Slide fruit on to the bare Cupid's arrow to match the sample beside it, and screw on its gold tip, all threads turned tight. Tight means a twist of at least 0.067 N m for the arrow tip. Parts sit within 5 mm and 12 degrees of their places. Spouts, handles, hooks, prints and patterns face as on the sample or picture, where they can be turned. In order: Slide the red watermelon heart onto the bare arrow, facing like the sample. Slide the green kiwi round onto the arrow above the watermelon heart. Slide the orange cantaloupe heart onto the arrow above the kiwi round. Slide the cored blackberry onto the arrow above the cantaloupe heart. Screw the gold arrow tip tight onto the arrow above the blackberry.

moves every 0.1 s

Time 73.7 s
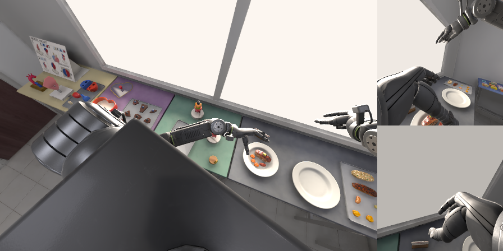C562 R620605309474582551589500546021t513516604i513563605m505537563r491534555l482532550e612584201 L573640291552556435414534461081t513510603i518411604m503410605r489410602l476412586e457626291 E537562

L504527433544548498500e530475556
L489537451542545498500e527472552
L478543469540542499500e523470547
L470547486537539500500e520469542
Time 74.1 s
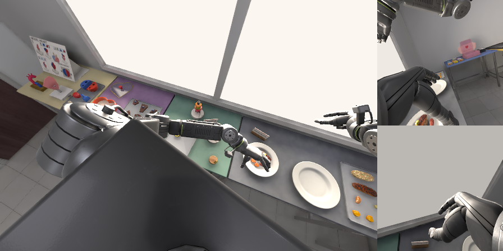C562 R620605309474582551589500546021t513516604i513563605m505537563r491534555l482532550e612584201 L569655274521585451412538527081t513510603i518411604m503410605r489410602l476412586e466618309 E537562

L465547501534535500500e517469538
L463544514530532501500e514469534
L463540523527529502500e512470530
L464534529523525503500e511473525
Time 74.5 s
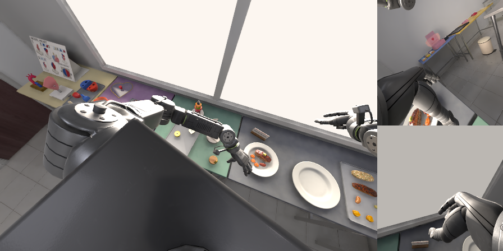C562 R620605309474582551589500546021t513516604i513563605m505537563r491534555l482532550e612584201 L556671279507597478429520568081t513510603i518411604m503410605r489410602l476412586e470608321 E537562

L467528530520522503500e508476521
L471522529516518503500e506479516
L477517525513514502500e505483512
L482512520509510502500e504487509
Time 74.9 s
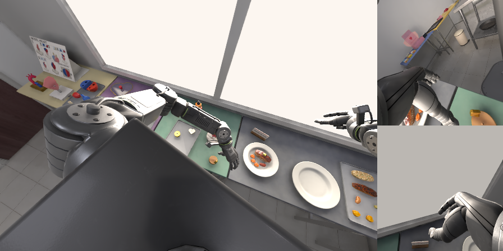C562 R620605309474582551589500546021t513516604i513563605m505537563r491534555l482532550e612584201 L546679290501600496445504583081t513510603i518411604m503410605r489410602l476412586e472600327 E537562

L488507514506506501500e503492506
L493503507
hold
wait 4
L499498499
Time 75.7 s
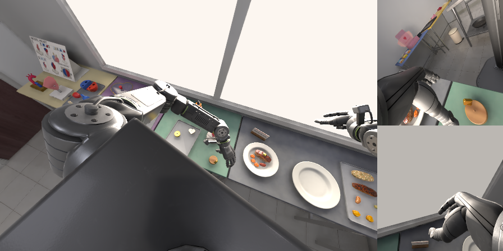C562 R620605309474582551589500546021t513516604i513563605m505537563r491534555l482532550e612584201 L544680293500600500448500585081t513510603i518411604m503410605r489410602l476412586e473598329 E537562

L498498499
hold
hold
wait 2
Lr500504501
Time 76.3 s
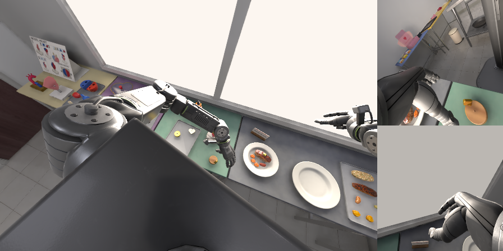C562 R620605309474582551589500546021t513516604i513563605m505537563r491534555l482532550e612584201 L544680293500600500448500585081t513510603i518411604m503410605r489410602l476412586e472598329 E537562

Li501500500m501500500r500524499l501513505
Li502500500r501550481l504539502
Lm502500500r502549459l506553481
Lr502527460l504538461
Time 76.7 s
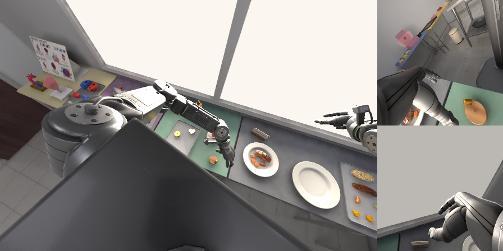C562 R620605309474582551589500546021t513516604i513563605m505537563r491534555l482532550e612584201 L544680293500600500448500585081t513510603i519411604m505410605r490460583l480453586e472598329 E537562

Lr501507476
Ll500499483
Ll501500496
L497502500t500496501i500507501m500504500r500499496l501500497
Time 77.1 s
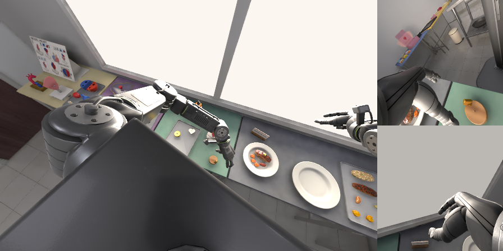C562 R620605309474582551589500546021t513516604i513563605m505537563r491534555l482532550e612584201 L544680293500600500448500585081t513511603i520411604m506410605r491467559l482467552e472598329 E537562

L493507501500501500500t500490501i500513501m500510500
L489513502t500489501i500514501m500512500
L485518503t500487500i500511500m500512500
L483520503t500488500i500511500m500512500
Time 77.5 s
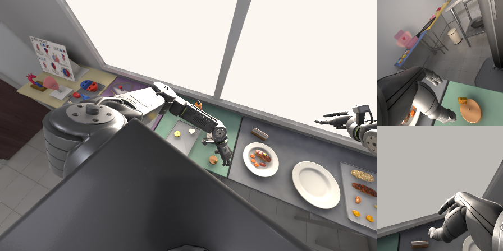C562 R620605309474582551589500546021t513516604i513563605m505537563r491534555l482532550e612584201 L541684293500600500448500586061t513498605i520427606m505423605r491466555l482467550e471600328 E537562

L485517503t500488500i500511500m500512500
L489512502t500487500i500511500m500512500
L493506501t500489500i500505500m500510500
Lt500497500i500504500m500505500
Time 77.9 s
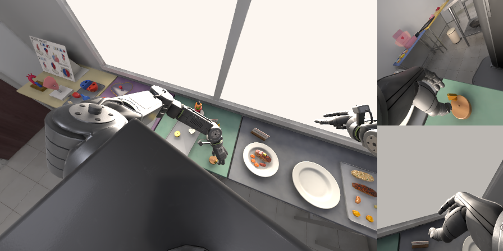C562 R620605309474582551589500546021t513516604i513563605m505537563r491534555l482532550e612584201 L537689294500600500448500586032t513483605i520439606m505438605r491466555l482467550e468602326 E537562

Lt500497500m500503500
L499500499t500493499i500506499m500504499
Lt500499500i500501500m500501500
L500503498t500499500i500501500m500501500
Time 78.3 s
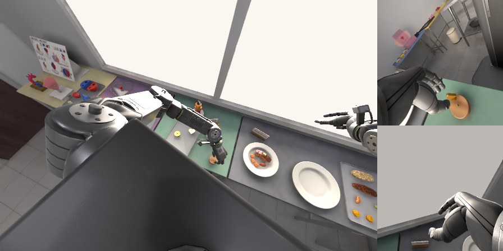C562 R620605309474582551589500546021t513516604i513563605m505537563r491534555l482532550e612584201 L537689294500600500448500586023t513478604i520443605m505442605r491466555l482467550e468602326 E537562

L503510495t501488496i499507498m500506498r500500499l500500499
L505517492t500498500i500502500m500501500r501500500l500499500
L505521493t501487496i500507498m500506498r500500499l500500499
L503520496501499500500t499505502i501497501m500498501r500500501l500500501
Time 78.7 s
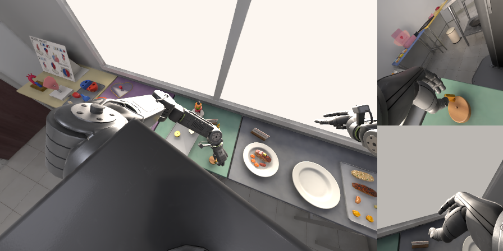C562 R620605309474582551589500546021t513516604i513563605m505537563r491534555l482532550e612584201 L539694292500600500449500586013t513472603i519447605m505445604r492466555l482467549e471606323 E537562

L501519498
L499515499
L499510499
hold
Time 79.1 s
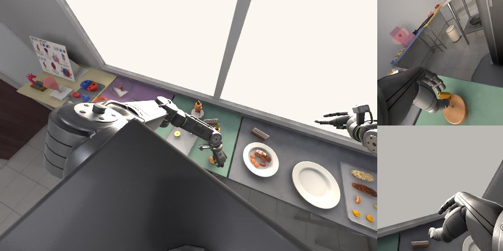C562 R620605309474582551589500546021t513516604i513563605m505537563r491534555l482532550e612584201 L539700292500600500448500585020t512477605i520444605m505444605r492466556l482467550e473609319 E537562

hold
hold
Lt500497500i500502500m500501500
Lt500494500i500505500m500504500
Lt500494500i500505500
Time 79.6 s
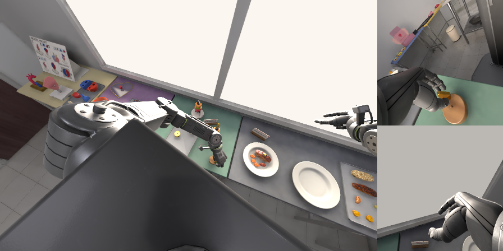C562 R620605309474582551589500546021t513516604i513563605m505537563r491534555l482532550e612584201 L539700292500600500448500585014t512473605i520447605m505446605r492466556l482467550e473609319 E537562

Lt500494500i500505500m500505500
Lt500495500i500505500m500505500
Lt500495500i500506500m500505500
Lt500494500i500506500m500505500
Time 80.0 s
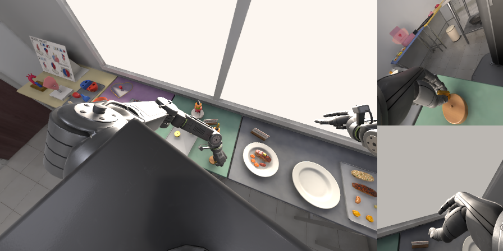C562 R620605309474582551589500546021t513516604i513563605m505537563r491534555l482532550e612584201 L539700292500600500448500585004t512469605i520453606m505451605r492466556l482467550e473609319 E537562

Lt500497499i499502499m500501500
Lt501492497i499503498m500502498r500500499l500500499
Lt502488495i498504498m499504498r500500497l500500498
L499499500t502486495i499506498m499505498l501500498
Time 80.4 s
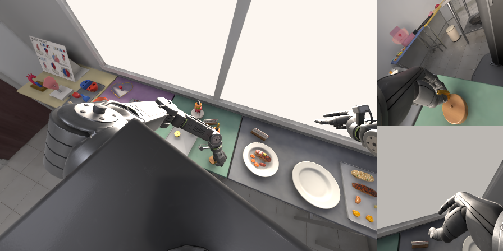C562 R620605309474582551589500546021t513516604i513563605m505537563r491534555l482532550e612584201 L539700292500600500448500585003t512467604i520453606m505451605r492466554l482467549e473609319 E537562

L499490499t502488495m499505497r500500497l501500498
L498480499i499508497m500506497l501500498e497487514
L499467499i498508497r500500498l500500498e495480522
L499458500e493475525
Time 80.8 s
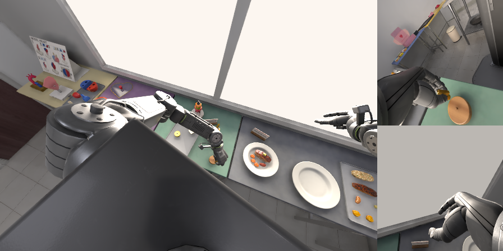C562 R620605309474582551589500546021t513516604i513563605m505537563r491534555l482532550e612584201 L539693292500600501448499585002t513467604i520453606m505452605r492466552l482467547e472605323 E537562

L499452500t501488496r500500498l500500498e491474524
L499450500e491473522
L498450499r500500498l500499498e492474520
L499450499e493474518
